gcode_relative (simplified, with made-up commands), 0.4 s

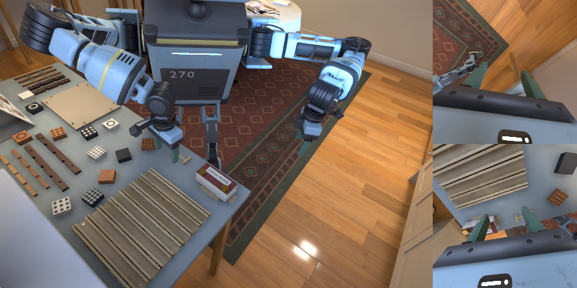R 437 -111 156, -1 0 -100, -77 -64 1, 70. L 419 349 157, 1 0 -100, 97 -25 1, 73. Base. Camera 993 -70 767, -69 14 -71, 12 99 8

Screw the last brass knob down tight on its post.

M2
